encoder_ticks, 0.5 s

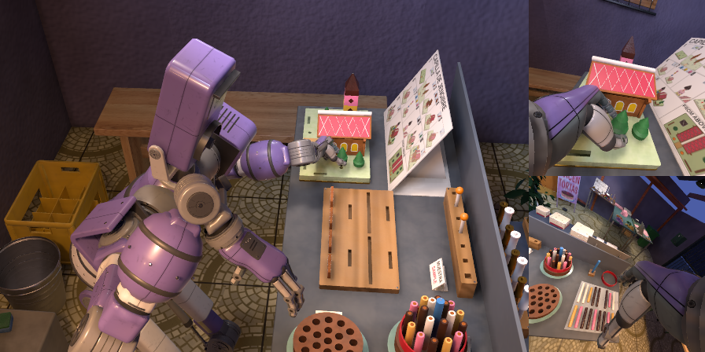R joints 148 62 -64 108 -86 110 -134, 417 -270 1284, 0 0 -100, 100 0 0, 96, tips 15 -12 123, 21 106 124, 4 106 125, -13 107 122. L joints -1 24 39 124 -11 -81 118, 292 593 867, 60 37 -71, 53 -85 0, 18, tips 15 -23 124, 15 -68 125, 6 -44 67, -10 -41 60. Torso joints 414. Base. Camera 715 -905 2171, -31 68 -66, 92 39 -3
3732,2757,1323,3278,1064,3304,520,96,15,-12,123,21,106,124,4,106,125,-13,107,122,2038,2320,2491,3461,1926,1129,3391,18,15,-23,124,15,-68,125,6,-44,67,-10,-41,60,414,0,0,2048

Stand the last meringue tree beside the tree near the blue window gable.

3732,2758,1322,3278,1064,3304,520,96,15,-12,123,21,106,124,4,106,125,-13,107,122,2038,2311,2486,3451,1916,1147,3398,3,15,-27,123,16,-63,124,6,-44,68,-10,-41,60,414,0,0,2048
